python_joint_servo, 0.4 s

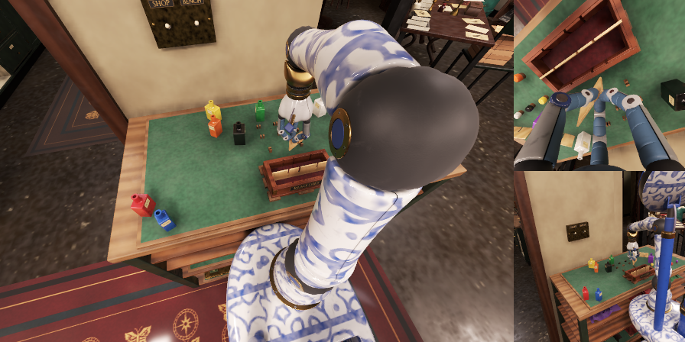R joints -26 0 -38 109 -2 71 -39, 401 -83 134, -3 -4 -100, 88 46 -4, 0, tips 0 -9 145, 4 3 145, -5 4 144. Torso joints 439. Base. Head -15 55. Camera 10 133 577, 55 -15 -82, -26 -97 0
arm.servo_j([-0.449, 0.008, -0.660, 1.907, -0.043, 1.247, -0.682])
arm.gripper.move(0.000)
arm.move_thumb(0.000, -0.009, 0.145)
arm.move_index(0.004, 0.003, 0.145)
arm.move_middle(-0.005, 0.004, 0.144)
torso.move(0.439)
base.move(0.000, 0.000, 0.000)
head.move(-0.262, 0.960)

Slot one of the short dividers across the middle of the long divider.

arm.servo_j([-0.585, -0.244, -0.701, 2.056, -0.218, 1.242, -1.170])
arm.gripper.move(0.061)
arm.move_thumb(0.000, 0.031, 0.109)
arm.move_index(-0.037, -0.022, 0.084)
arm.move_middle(0.036, -0.021, 0.087)
